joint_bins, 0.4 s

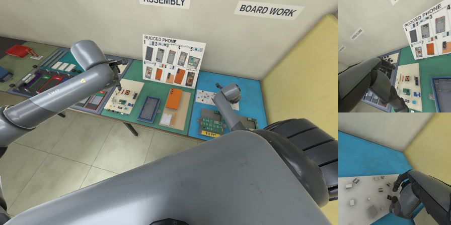R joints -15 26 6 100 -9 -80 81, 383 -547 26, 0 0 -100, 13 -99 0, 4, tips 17 32 107, 25 60 109, 6 44 75, -13 41 67. L joints 56 52 -59 118 39 -83 74, 582 78 268, 0 0 -100, -100 0 0, 96, tips 17 13 122, 29 -106 123, 6 -107 125, -18 -107 121. Torso joints 760. Base. Camera 111 -22 676, 45 -16 -88, -34 -94 0

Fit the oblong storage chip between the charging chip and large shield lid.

130 126 124 117 121 134 134 10 128 128 128 128 128 128 128 128 128 128 128 128 128 128 128 128 128 128 128 255 128 128 128 128 128 128 128 128 128 128 128 128 128 128 128 128
